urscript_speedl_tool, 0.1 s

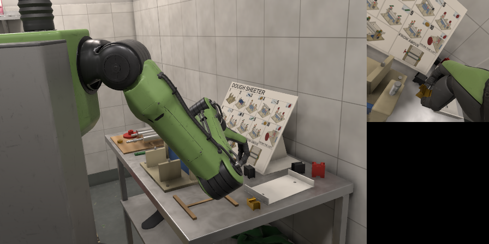R 140 457 1039, 1 100 0, 96 -1 28, 18, tips 15 31 124, 21 64 126, 4 65 125, -12 59 121. Base. Camera 533, -2 28 96, 100 6 0

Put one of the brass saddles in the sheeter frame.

speedl(in_tool([-0.006, -0.002, -0.107, 0.00, 0.00, 0.00]), a=5)
rq_move(245)
set_thumb([0.000, 0.000, 0.000])
set_index([0.000, 0.000, 0.000])
set_middle([0.000, 0.000, 0.000])
set_ring([0.000, 0.000, 0.000])
set_base([0.000, 0.000, 0.00])
